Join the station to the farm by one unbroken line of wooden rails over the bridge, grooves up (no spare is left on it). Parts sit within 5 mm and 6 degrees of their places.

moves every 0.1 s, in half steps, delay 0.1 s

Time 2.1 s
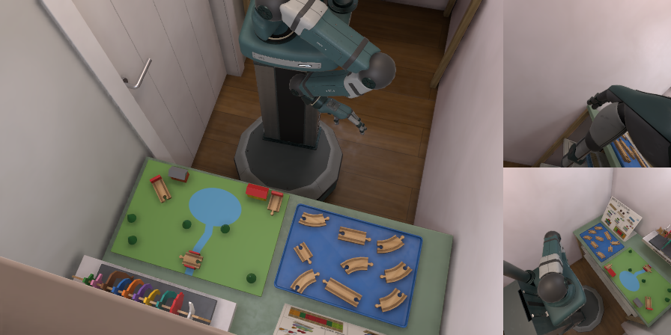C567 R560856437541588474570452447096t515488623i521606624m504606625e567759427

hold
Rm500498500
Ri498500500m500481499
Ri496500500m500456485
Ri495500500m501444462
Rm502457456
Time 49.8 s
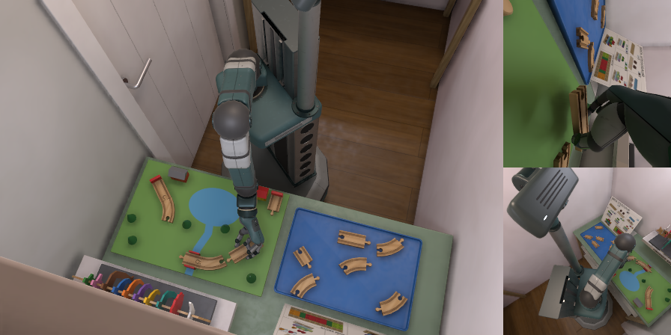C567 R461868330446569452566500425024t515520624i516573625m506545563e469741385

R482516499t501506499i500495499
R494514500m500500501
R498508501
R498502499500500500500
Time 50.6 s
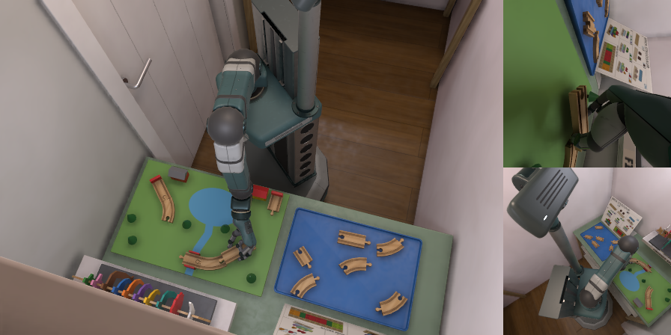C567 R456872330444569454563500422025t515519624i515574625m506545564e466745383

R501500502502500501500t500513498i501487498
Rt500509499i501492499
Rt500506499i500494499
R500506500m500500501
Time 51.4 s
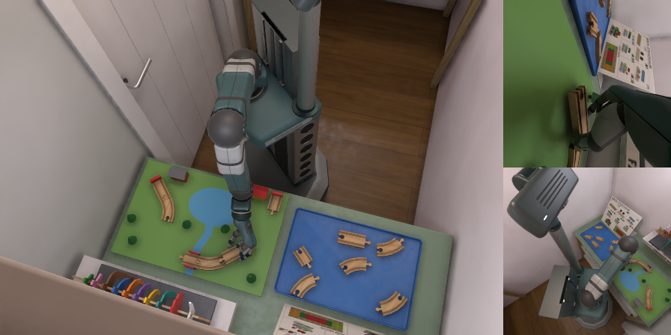C567 R456874330444569455563501423025t515519624i515573625m506545564e466746382

R500504500500500500500
hold
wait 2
R502502501
R502502501501500498500
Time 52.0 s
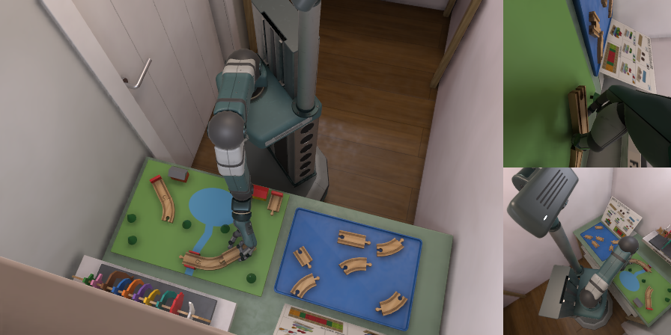C567 R456875330443569454563501423025t515519624i515573625m506545564e466747382

R502500501501502498500
R500500500501502498500
hold
hold
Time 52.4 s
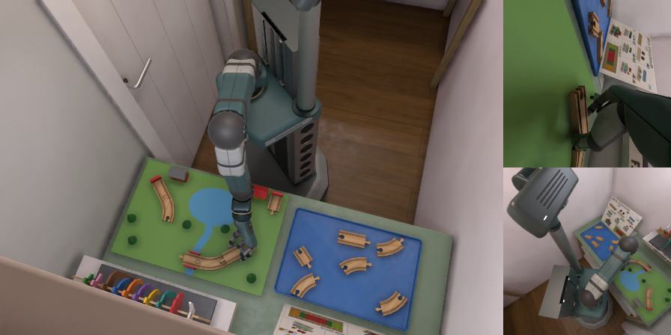C567 R456875330444570455563500422025t515519624i515573625m506545564e466747382

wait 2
R500502500
R500506500
R500506500
R498504499
R498504499
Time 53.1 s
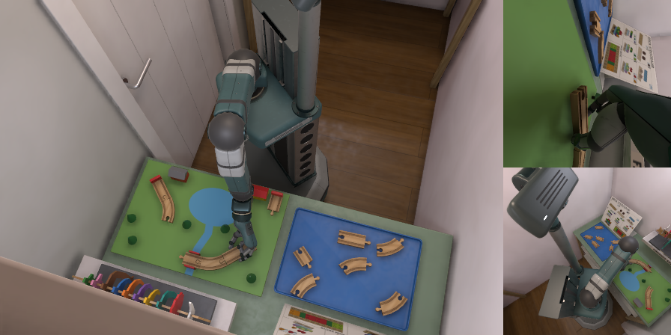C567 R456876330444570455563500422025t515519624i515573625m506545564e466748381

hold
R500500500
Rm500500501
hold
Rt501505499i501496499
Rt500502500i500499500
Rt500499500i500501500m500500499
Rt500497500i500503500
Rt500495500i500504500
hold
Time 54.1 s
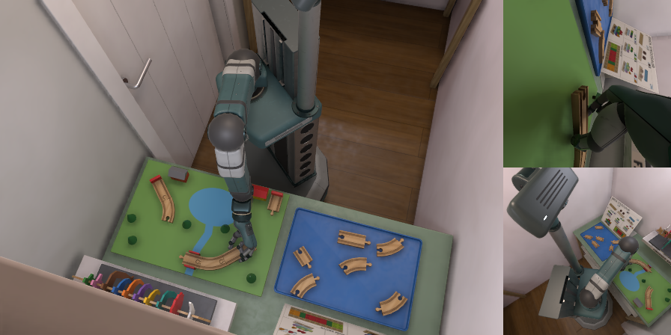C567 R456877330444570455563500422027t515518624i515575625m506545565e465749381

Rt500498500
hold
Ri500501500
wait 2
R500490500t500495500i500506500m500499504
R500480500m500499507
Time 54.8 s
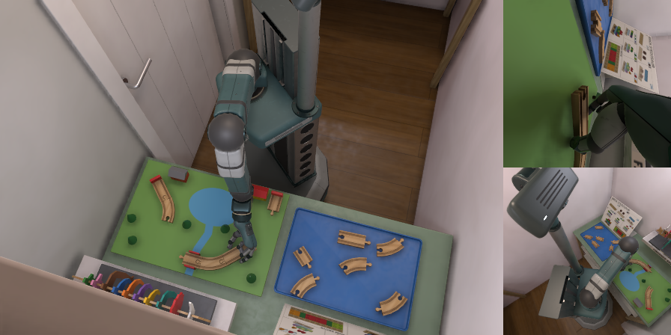C567 R456877330444570455563500422033t515514624i515578625m506545564e465749381

R504470499501500496500t500496500m500499507
R514466496504502493500m500500506
R533466485506504485500
R554470472507506475500
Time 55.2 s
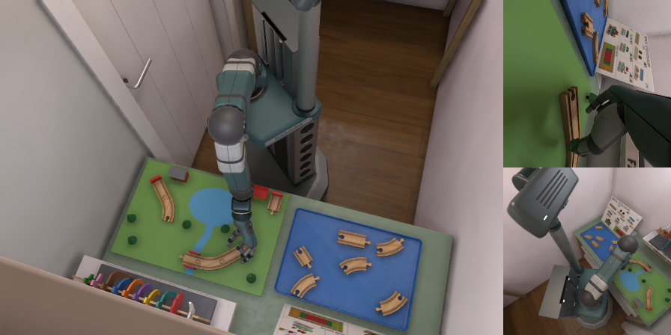C567 R457871329445572456562500422039t515509624i515584625m506543572e466743384

R578480458512512464500m500500501
R599490451516516457500
R611496446521520454500m500500501
R616496441523524455500
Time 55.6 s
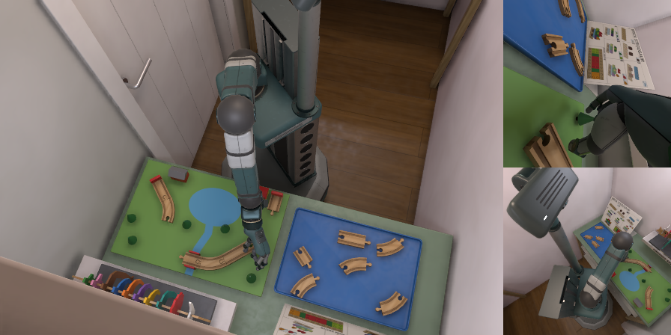C567 R473867322462586467555493416040t515509624i515584625m506543574e474738387

R618496442523526457500
R615498445524528459500
R605498451522528465500
R589500458518524472500
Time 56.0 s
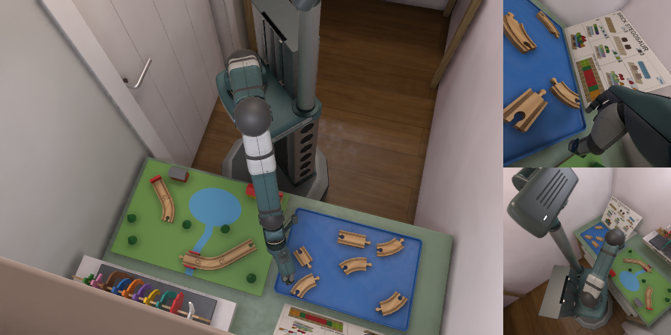C567 R499867310487599489535494406040t515509624i515584625m506543574e484741386

R564508470514518481500
R540516482508512488500
R519518493
R507514498
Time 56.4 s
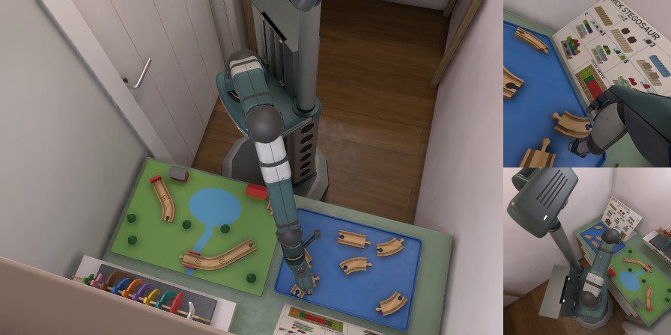C567 R513869304502600501521501402040t515509624i515584625m506543574e490747384

R502508501500500500500
hold
hold
R499504502
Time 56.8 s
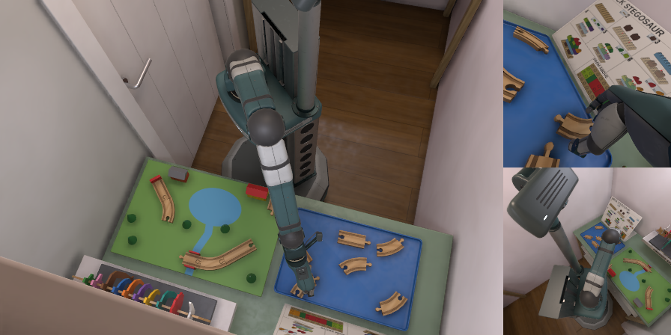C567 R514871303503600502520501402040t515509624i515584625m506543574e490749383

R499508502
R500514500
R500518500
R499520502
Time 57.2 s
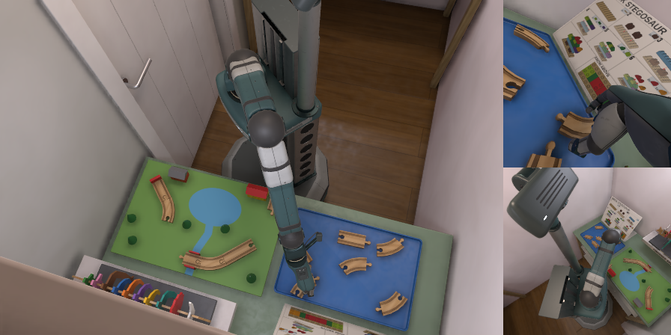C567 R514873303503600502520501402040t515509624i515584625m506543574e490750382

R500520500
R500516500
R500510500
R500504500
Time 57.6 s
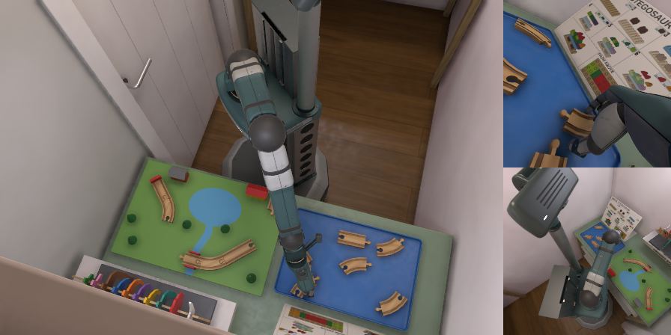C567 R514877304503600502520501402040t515509624i515584625m506543574e491753381

hold
hold
Rt500505500i500495500
hold
Ri500495500
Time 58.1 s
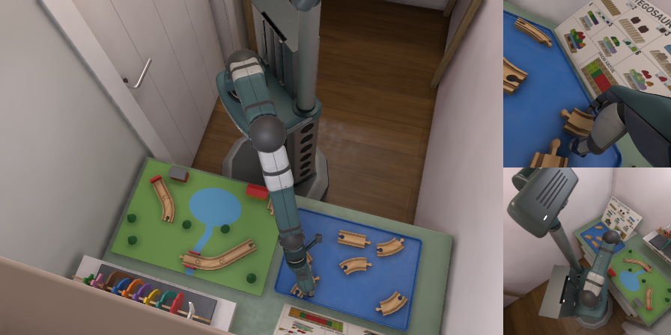C567 R514877303503600502520501402037t515511624i515582625m506543574e491754381

Rt500504500i500495500
Ri500495500
Rt500504500i500495500
Rt500504500i500495500
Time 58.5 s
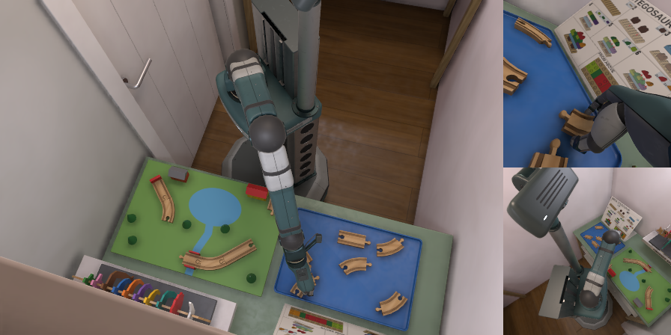C567 R514877303503600502520501402030t515515624i515576625m506543574e491754381

Rt501500500i500499500
Rt501502500i501498500m500500499
Rm500500497
Rt500503500i500496500
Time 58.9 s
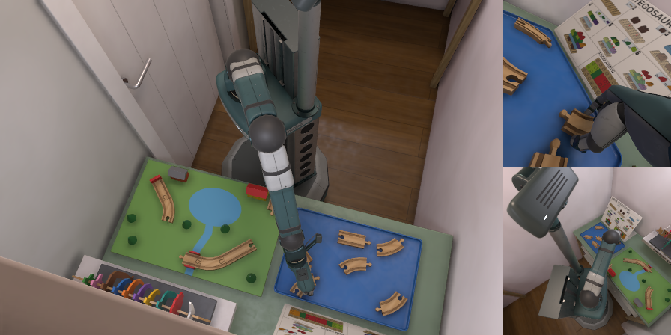C567 R514877303503600502520501402028t515516624i515575626m506543574e491754381

hold
Rt500503500m500500498
hold
R501500502499496502500
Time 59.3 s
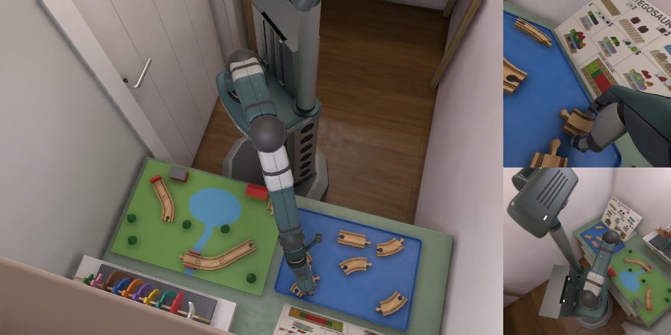C567 R514877303503600502520501402028t515516625i515574626m506543571e491754381

R506500502498490506500
R515500504497480512500
R529500508496470515500
R544500512492462521500
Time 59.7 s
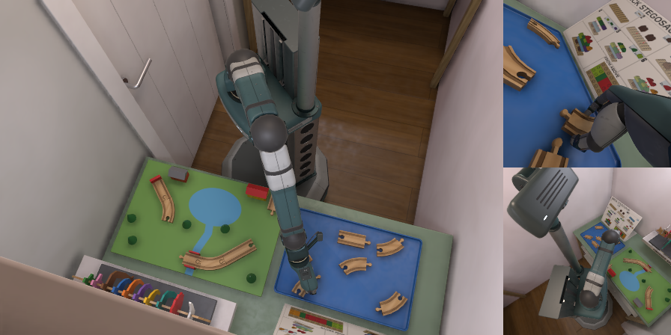C567 R516877304496600500531501405027t515516625i515574626m506543570e492754381

R557502518490456522500
R557502518487454523500
R547502517485454525500
R530502513481458524500t499503499i501497499
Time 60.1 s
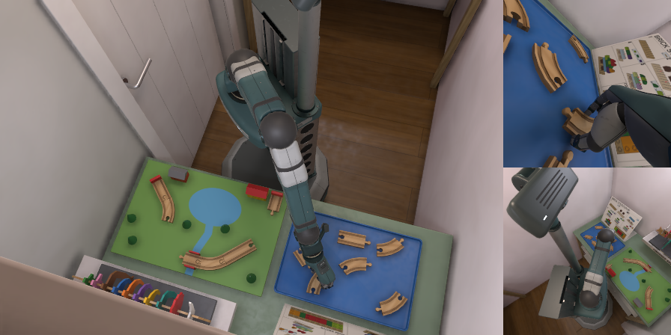C567 R527877307482597487559501420027t515516625i515574626m506543570e498754383

R514502510479464521500
R506502508480470519500
R503502505481474515500
R501502504486482513500
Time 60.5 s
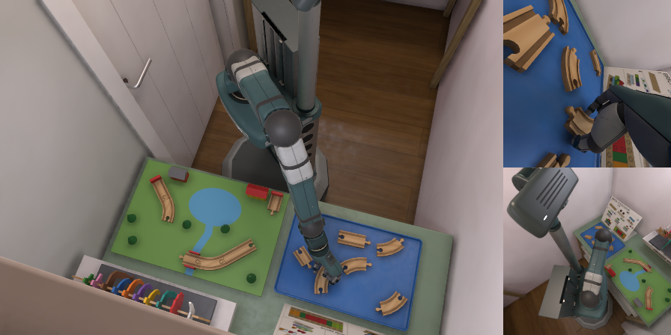C567 R529878308473590467578501438027t515517624i515574625m506543570e501753384

R499502502492488508500
hold
hold
R500500500500500500500t500505500i500496500
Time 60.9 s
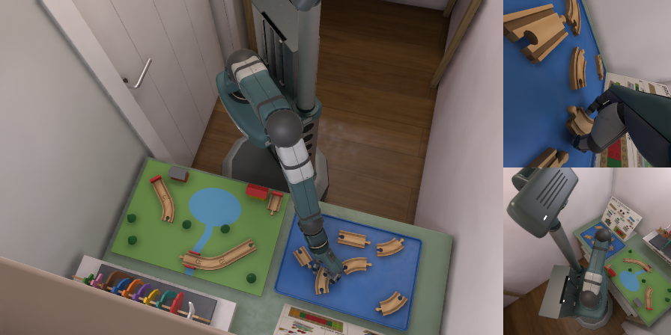C567 R529878308471587460583501444027t515517624i515574625m506543570e502754384

Rt501509499i501492499m500500499
Rt501514499i502487498m500500497
R498498499t501513498
R498490501t500513498i501486497m500500497
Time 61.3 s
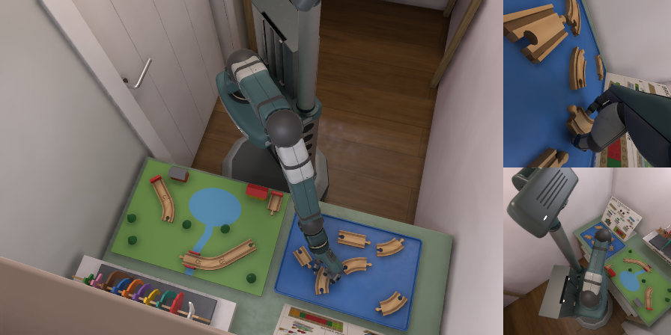C567 R529878308471587460583501444025t515519624i515573625m506544568e502754384

R499478502501502498500t500509499i501490498m500500497
R496462501505506495500m500500497
R489452503512514493500
R477448508525530484500m500501498
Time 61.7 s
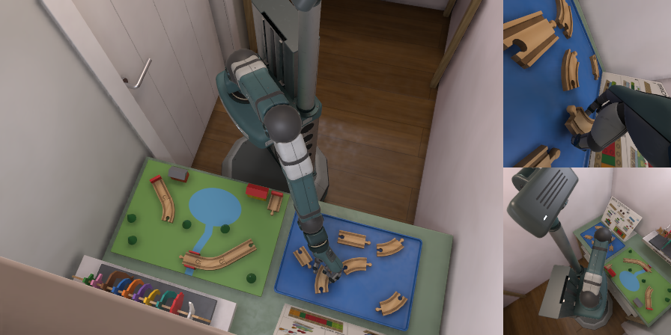C567 R529872308472589463581501441025t515518624i516573625m506544565e501750386

R468452512536548477500
R456466515546566471500
R449482519552580471500t501511498i501489498m500501499
R444492522554588472500t501512498i501488498
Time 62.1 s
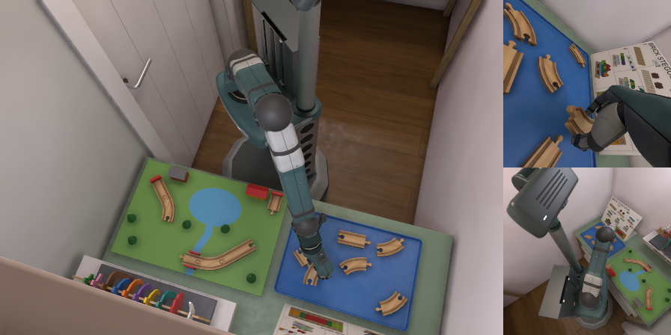C567 R521864313482598500552510415026t515518624i516573625m506545563e496741389

R442498523550592477500t501513498i501487498
R441502525549594483500t501513498i501486497
R440504527547596486500
R440504529546598492500
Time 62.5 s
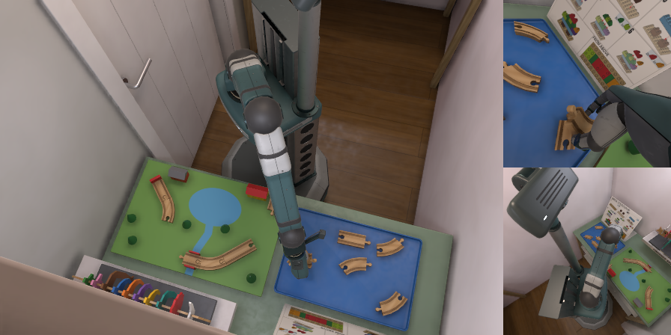C567 R511863320513591539492540409026t515519624i515573625m506545562e489741387

R439504531544600498500
R443504534543598504500
R444502536543598510500
R445502539543596516500
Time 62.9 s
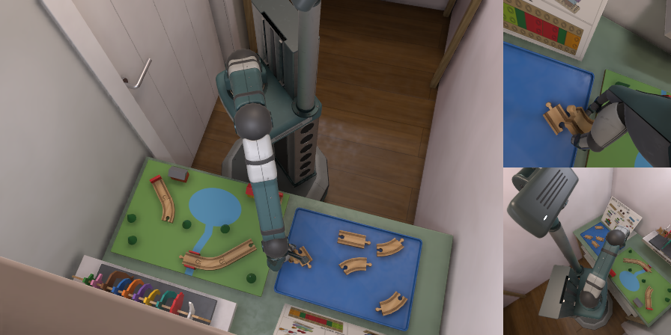C567 R499864327545577545438563454026t515518624i515572625m506545562e483744384

R450500538542594522500
R454500539541592530500
R456500539540588534500
R458500538541584541500
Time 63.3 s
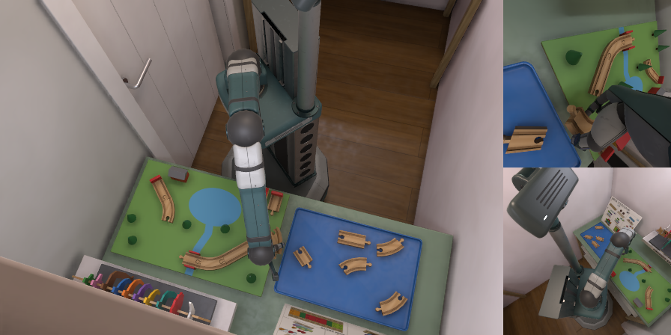C567 R489863333558575532419556517026t515518624i515572625m506545562e477748381

R461500537541578545500
R467504530538566544500
R473510523530552540500
R482522518521534529500
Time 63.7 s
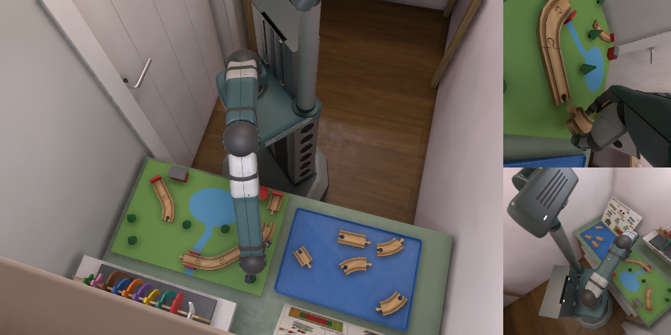C567 R479864341546586523436514576026t515518624i515572625m506545562e474755378

R490530512514520518500
R496530505
R500524500501502502500
R500512500
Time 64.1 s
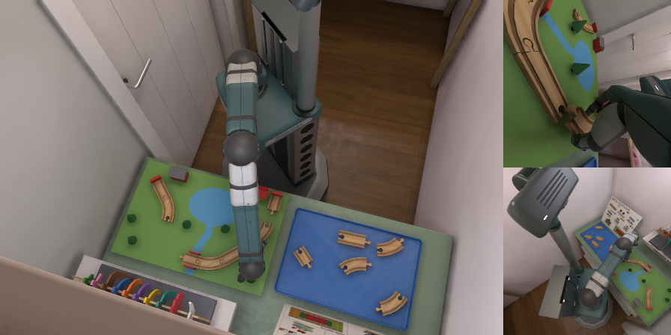C567 R476870343539589525446500584026t515518624i515572625m506545562e473763375

hold
hold
R500502500
R501504498498502501500
R501504498
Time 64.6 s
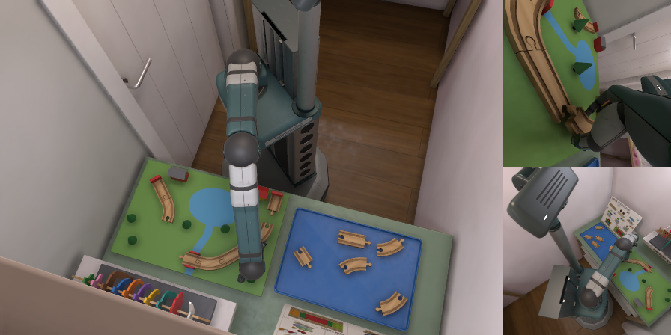C567 R476871343539589525446500584026t515518624i515572625m506545562e473765375

R501504498498502501500
R500508500
R500510500
R500510500
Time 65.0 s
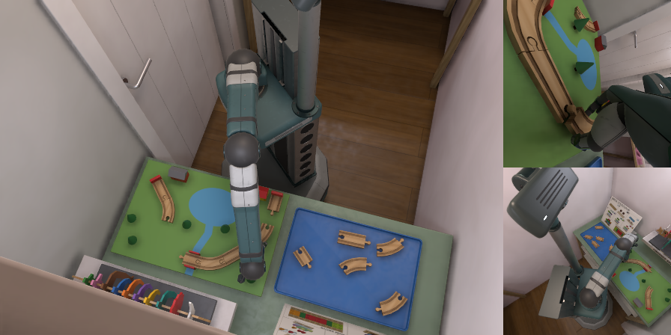C567 R477873342538590523447501585026t515518624i515572625m506545562e473765375

R500510500
R500510500
R500510500
R498508499
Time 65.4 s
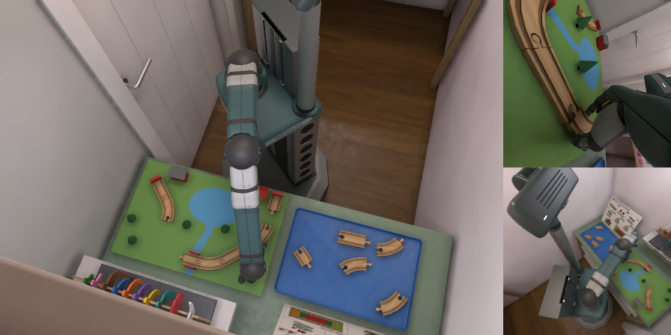C567 R477875342538590523447501585026t515518624i515572625m506545562e473767374

R498506499
hold
hold
Rt500510498i501490498
Rt500503500i500497500
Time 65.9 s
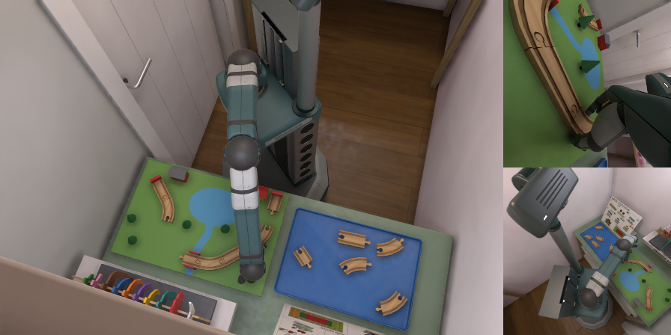C567 R476876342538590523447501585027t515517624i515573626m506545562e473768374

Rt500499500i500501500
Rt500497500i500503500
Rt500496500i500505500
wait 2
Rt501500500i500503500
hold
Ri500503500
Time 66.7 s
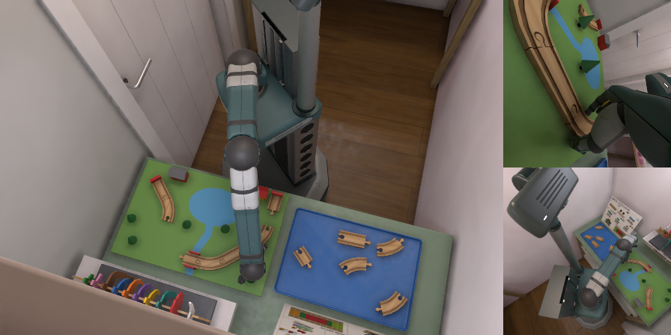C567 R476876342538590523447501585033t515514624i515577625m506545562e473768374

Ri501503500
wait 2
R499490502
R499474502i500501500
R500454500495496495500m500499504
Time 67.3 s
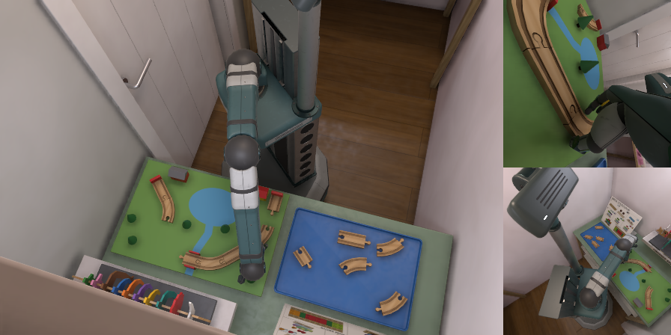C567 R476875342538590523447501585034t516514624i515580625m506545562e473767374

R499440502489488489500t500501500i500499500m500499506
R497430503480476476500i500499500
R497424503470462467500m500500506
R497424503461446462500m500500506
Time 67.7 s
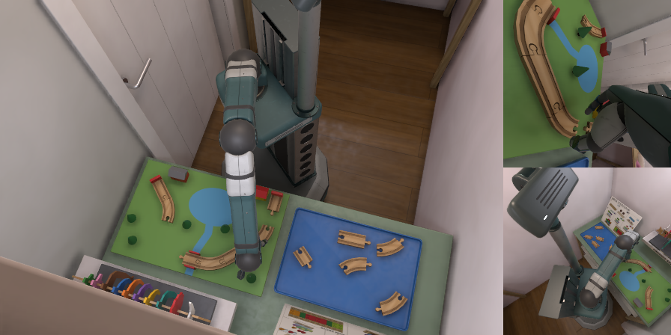C567 R476861342547586518438518576032t516515624i515579625m506544568e472753379

R497430503455434462500m500499505
R497446503452428466500
R498462501449422473500
R499478502449418481500
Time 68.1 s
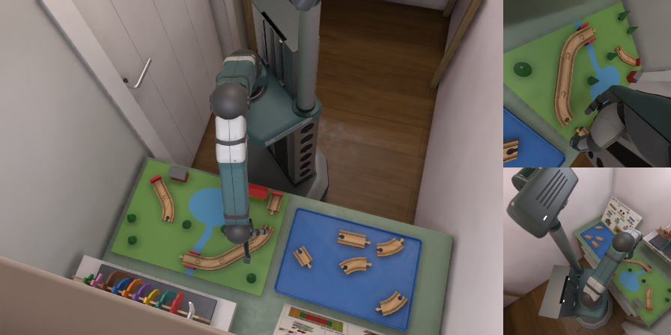C567 R476848343561578518421555527032t516515624i515579625m506543574e470731392

R502490501451416488500
R504496501451414497500
R506498502451412505500
R507496504451412513500
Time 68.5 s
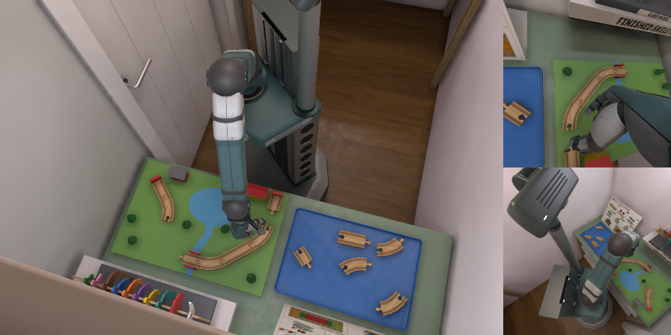C567 R476846344552582525431557456032t516515624i515579625m506543574e469721403

R507496504453412520500
R507496504453414528500
R509498507453420533500
R509498507462434531500
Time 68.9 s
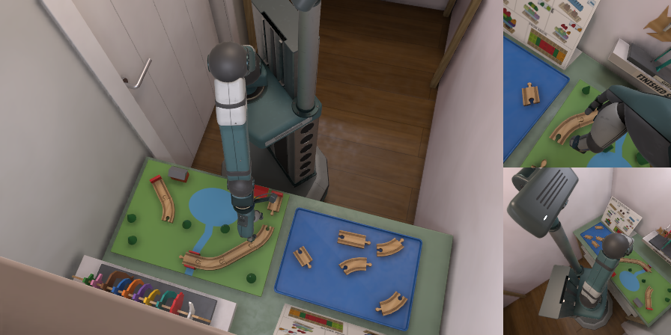C567 R476846344525595520465529411032t516515624i515579625m506543574e471715410

R509498507470450527500
R505500504481470517500
R503500503492486508500
R502500501497494503500
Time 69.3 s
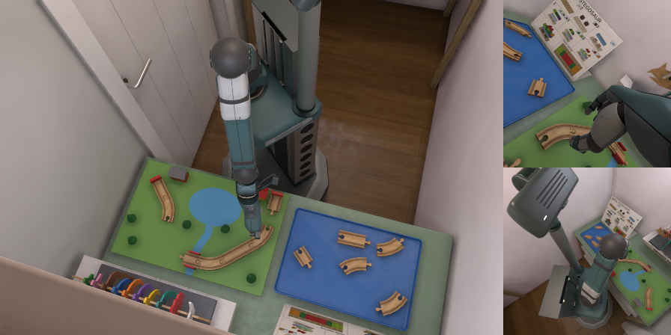C567 R477846345501600503499503400032t516515624i515579625m506543574e472714412

hold
hold
hold
B499500494
B498500483
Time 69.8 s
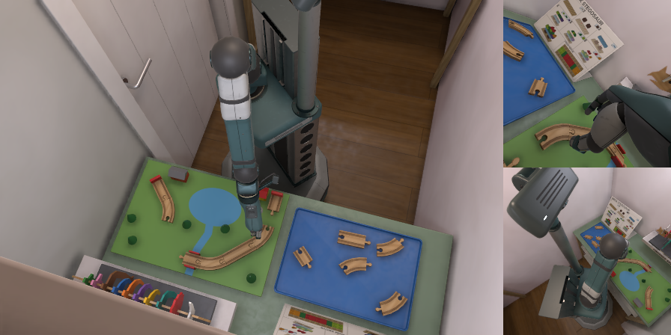C567 R477846345500600501501501400032t516515624i515579625m506543574e472714412

B497500471
R498500501 B496500460
B495500449
B494500440
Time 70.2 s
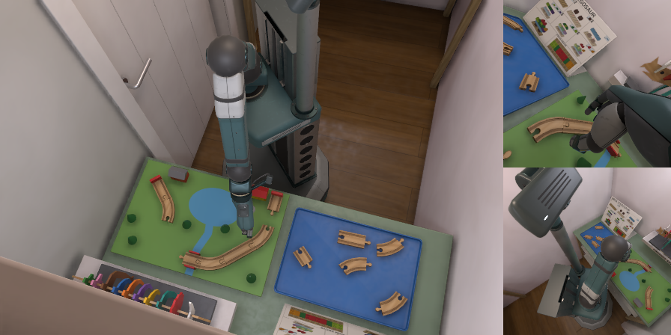C567 R469846346500600502493502400032t516515624i515579625m506543574e469714414

R498500499 B493500433
R498500499500502500500 B492501428
B492501424
R499498502 B492501423
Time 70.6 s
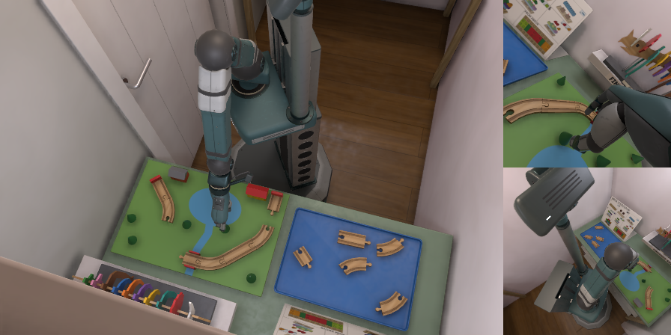C567 R448846353500600502473502404032t516515624i515579625m506543574e462714419

R499498502500500500500 B492501423
B492501425
R500500500 B492501429
B493500435
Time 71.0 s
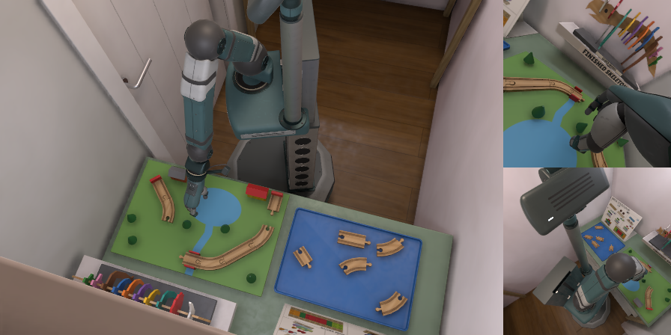C567 R427846366501600501452502412032t516515624i515579625m506543574e456714427

B494500443
R500500500 B495500451
B496500461
B498500473
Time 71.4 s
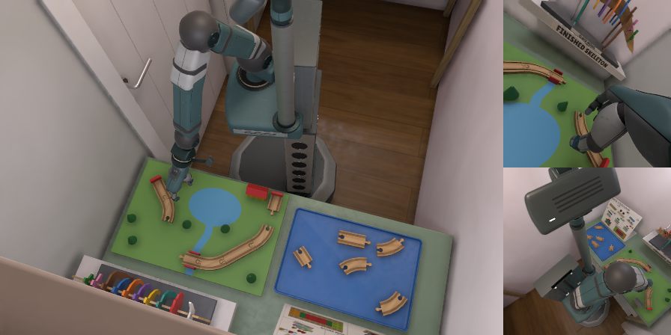C567 R413846379501600501437502422032t516515624i515579625m506543574e452714434

R500500500 B499500485
R501500498 B497500495
B486500500
B471500501
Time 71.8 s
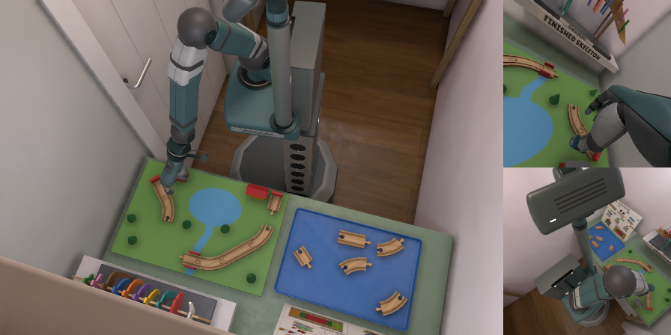C567 R409846384501600501433502426032t516515624i515579625m506543574e452714436

B457500502
B448500502
B444500502
B446500501
